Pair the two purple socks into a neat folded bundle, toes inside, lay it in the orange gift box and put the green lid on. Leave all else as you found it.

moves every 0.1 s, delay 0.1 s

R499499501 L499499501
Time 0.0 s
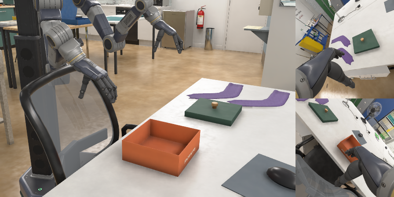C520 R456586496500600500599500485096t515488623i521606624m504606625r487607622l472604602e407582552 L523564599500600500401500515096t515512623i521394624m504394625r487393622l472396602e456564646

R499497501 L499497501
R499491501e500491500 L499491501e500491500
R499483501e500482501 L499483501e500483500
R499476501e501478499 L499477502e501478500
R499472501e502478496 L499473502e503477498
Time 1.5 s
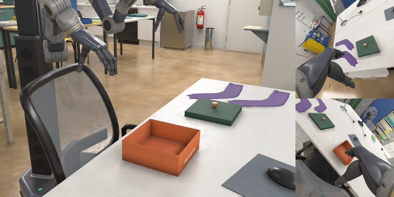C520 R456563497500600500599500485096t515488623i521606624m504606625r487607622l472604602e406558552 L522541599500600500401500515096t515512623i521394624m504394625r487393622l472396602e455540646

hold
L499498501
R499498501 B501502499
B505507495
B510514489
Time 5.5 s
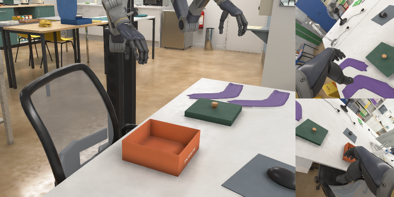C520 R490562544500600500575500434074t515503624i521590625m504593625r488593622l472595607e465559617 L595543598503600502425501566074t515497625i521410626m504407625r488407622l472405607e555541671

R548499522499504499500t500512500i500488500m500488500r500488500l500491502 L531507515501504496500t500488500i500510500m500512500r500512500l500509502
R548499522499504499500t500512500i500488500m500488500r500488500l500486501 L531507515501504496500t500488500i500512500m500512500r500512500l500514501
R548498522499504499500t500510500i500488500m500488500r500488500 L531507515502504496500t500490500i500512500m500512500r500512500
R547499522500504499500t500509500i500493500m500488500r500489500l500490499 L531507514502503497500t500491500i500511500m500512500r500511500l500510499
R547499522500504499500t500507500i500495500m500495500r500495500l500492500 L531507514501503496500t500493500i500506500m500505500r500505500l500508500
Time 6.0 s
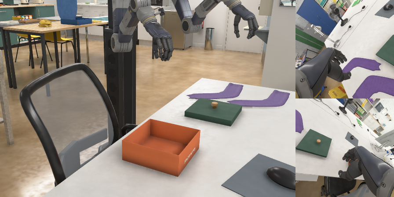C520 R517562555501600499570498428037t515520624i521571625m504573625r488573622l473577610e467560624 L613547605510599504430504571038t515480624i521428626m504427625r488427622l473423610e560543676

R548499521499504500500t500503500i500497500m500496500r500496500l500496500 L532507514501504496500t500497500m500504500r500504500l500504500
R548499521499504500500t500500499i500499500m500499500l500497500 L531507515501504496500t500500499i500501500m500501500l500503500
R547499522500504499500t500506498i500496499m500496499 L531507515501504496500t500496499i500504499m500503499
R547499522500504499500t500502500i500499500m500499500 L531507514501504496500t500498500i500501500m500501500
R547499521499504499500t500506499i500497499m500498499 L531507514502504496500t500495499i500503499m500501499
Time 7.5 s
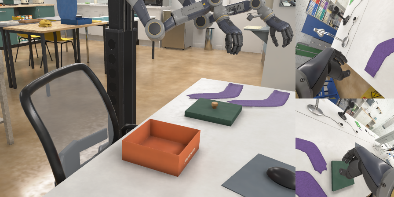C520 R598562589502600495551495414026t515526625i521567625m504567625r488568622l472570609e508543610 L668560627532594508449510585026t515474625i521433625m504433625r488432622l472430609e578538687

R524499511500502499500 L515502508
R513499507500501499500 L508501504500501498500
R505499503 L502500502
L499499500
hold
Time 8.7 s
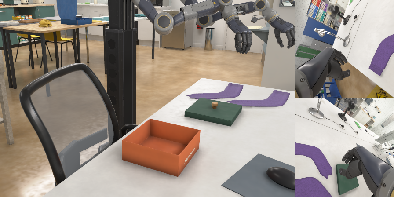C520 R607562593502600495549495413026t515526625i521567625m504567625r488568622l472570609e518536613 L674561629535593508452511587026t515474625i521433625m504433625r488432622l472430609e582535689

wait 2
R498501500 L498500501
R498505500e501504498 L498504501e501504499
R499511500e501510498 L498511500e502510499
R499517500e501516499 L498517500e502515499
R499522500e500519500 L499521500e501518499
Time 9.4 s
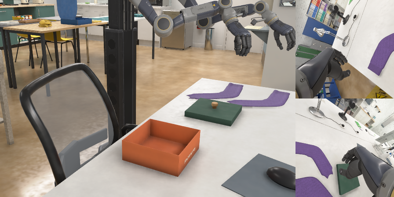C520 R607566593502600495549495413026t515526625i521567625m504567625r488568622l472570609e517538613 L674565629535593508452511587026t515474625i521433625m504433625r488432622l472430609e582538689

R498523500e500520500 L499523500e501519499
R498522500e500520500 L498522500e501519499
R499520500e501519500 L498520500e501518499
R499519500e501518500 L498519500e501518499
R499517500e502518500 L499517500e502517499
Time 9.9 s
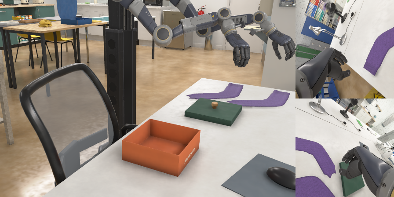C520 R607578593502600495549495413026t515526625i521567625m504567625r488568622l472570609e517550613 L674578629535593508452511587026t515474625i521433625m504433625r488432622l472430609e581549689

R498517500e501519500 L499517500e502518499
R499518500e501519500 L499518501e501518499
R499519500e501519500 L498519501e501518499
R499518500e501518499 L498518500e501518499
R498519500e501519499 L498518500e502518499
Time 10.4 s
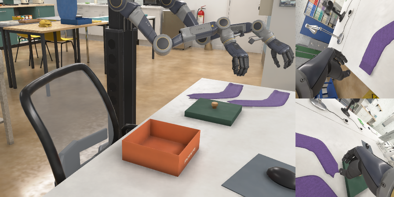C520 R608589593502600495549495413026t515526625i521567625m504567625r488568622l472570609e517561613 L674589630535594508452511587026t515474625i521433625m504433625r488432622l472430609e582560689

R498520500e501519500 L499519500e502518499
R498519500e501519500 L499519500e501518499
R499517500e501518500 L499517500e501518498
R499514500e502517499 L498514500e502517498
R499509500e502513499 L498508500e503513499
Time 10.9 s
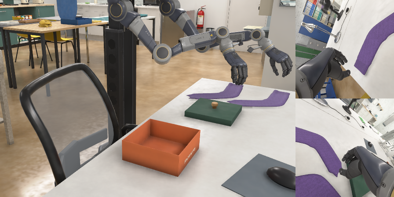C520 R607600593502600495549495413026t515526625i521567625m504567625r488568622l472570609e517572613 L674600629535593508452511587026t515474625i521433625m504433625r488432622l472430609e582571689

hold
hold
hold
R498501500
hold
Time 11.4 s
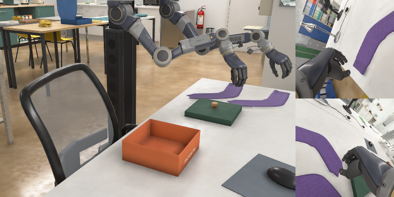C520 R607601593502600495549495413026t515526625i521567625m504567625r488568622l472570609e518575612 L674601629535593508452511587026t515474625i521433625m504433625r488432622l472430609e582575689

L499501500
R498504500 L499504500
R498509500 L498508500
R498516499 L497516500
R498521499 L497523499501501500500
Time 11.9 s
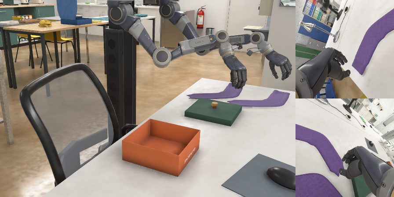C520 R607604593502600495549495413026t515526625i521567625m504567625r488568622l472570609e517576613 L674604629535593508451511587026t515474625i521433625m504433625r488432622l472430609e582575689

R497526499 L497527499
R497527500 L498526499
R497523500 L498523500
R498518500 L498518500
R499513500500501499500 L498513500
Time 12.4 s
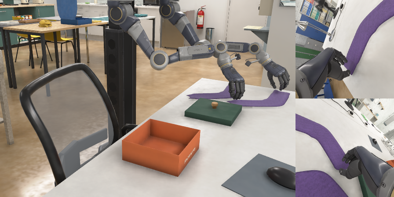C520 R606618592502600495549495413026t515526625i521567625m504567625r488568622l472570609e514580614 L673618629535593508452510587026t515474625i521433625m504433625r488432622l472430609e580577689

R499509500 L498508500
R498506500 L498505500
R498503500 L499503500
R499502500
L499503501
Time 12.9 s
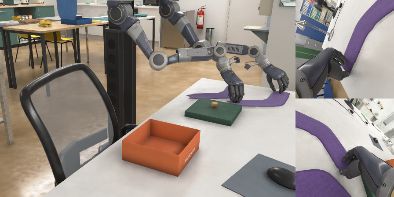C520 R606621592503600495548494412025t516527624i521567625m504567625r488568622l472570609e513581615 L673621629535593508452510587026t514474625i521433625m504433625r488432622l472430609e579578689

hold
hold
Rt500505500i500495500m500496500r500495500l500495500 L499503500t501494500i500504500m500505500r500505500l500505500
R499502499
Rt500505500i500495500m500496500r500495500l500495500 L500503500t501494500i500505500m500505500r500505500l500505500
Rt500506500i500494500m500496500r500495500l500495500 Lt501494500i500505500m500505500r500505500l500505500
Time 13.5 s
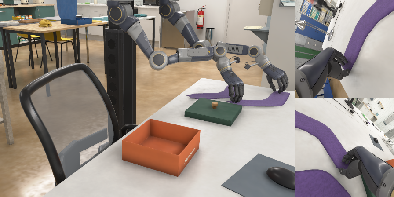C520 R606621592503600496548495412020t515529625i521563626m504564625r488563622l472566609e513580615 L673621629535593508452510587019t514470625i521436625m504437625r488436622l472434609e579577689

Rt500506500i500494500m500496500r500495500l500495500 Lt501494500i500505500m500505500r500505500l500505500
Rt500506500i500494500m500496501r500494500l500495500 Lt502494500i500505500m500505500r500505500l500505500
Rt500507499i500494499m500496500r500494500l500495500 Lt502493500i500505500m500505500r500505500l500505500
Rt500508499i500494500m500495500r500494500l500495500 L498502500t502493500i500505500m500505500r500505500l500505500
Ri500494500m500494500r500494500l500495500 Lt501493500i500506500m500506500r500505500l500505500
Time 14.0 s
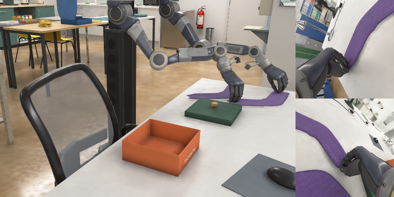C520 R607621592503600496548495412007t515535625i521555625m504558625r487555622l472558609e513580614 L673621629535593508452511587004t514463625i521442626m504445626r488444622l472442609e580577689

Rt500506500i500494499m500495500r500494500l501495500 Lt501493500i500506500m500506500r500506500l501505500
Rt500506500i500494498m500495500r500495500l501494500 Lt500493499i500507499m500506499r500506500l501506500
Rt500507500m500494500l500494500 Li500509498m500506499r500505500l500506500
R498501500m500494500l500496500 L498501501t501489497i500509497m500504499l500504500
R499497500t501507498i499498500m500498499 L498498501501500501500t501483495i499512496m500505498
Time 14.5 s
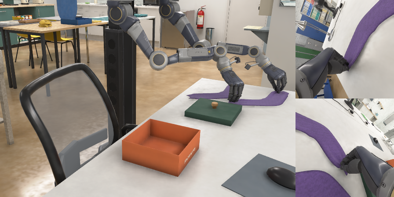C520 R607621592503600495548494412000t515539626i521550625m504551626r487548622l472550609e513580614 L673621628535593508452511587000t515460626i521446627m504452626r487452622l472450609e579577689

R500488498501499501500t501513496i499495499m500497498 L500488498t502478492i498513495m500505497
R501477495502499501500t502518493i499492497m501495497 L502476495502499501500
R502468492502499501500t502519493 L502467493502498501500
R502463492502498501500 L501462492502498501500t503479493
R500461491502497501500m500494497 L498461492502498501500
